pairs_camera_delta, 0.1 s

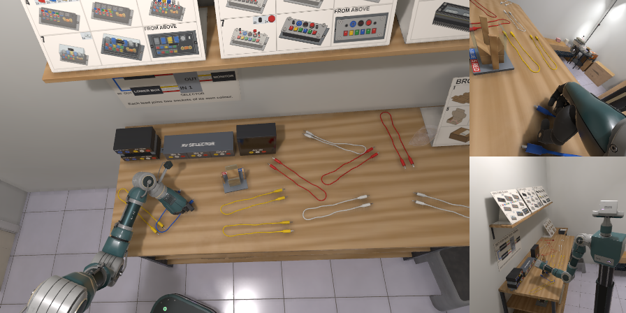R -197 191 1325, 27 26 93, 72 58 -37, 17, tips 16 22 106, 17 66 107, 6 43 74, -10 40 66, -21 39 59. Base. Camera 1276, -10 -41 -91

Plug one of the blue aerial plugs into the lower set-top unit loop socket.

position x=+1 y=+1 z=+2 rotation rx=+1.0 ry=-0.7 rz=+0.2 grip=-4 thumb thumb_x=+1 thumb_y=+4 thumb_z=+0 index index_x=+0 index_y=-1 index_z=+0 middle middle_x=+0 middle_y=+0 middle_z=+0 ring ring_x=+0 ring_y=+0 ring_z=+0 little little_x=+0 little_y=+0 little_z=+1 | base forward=+0 left=+0 turn_left=+0.0
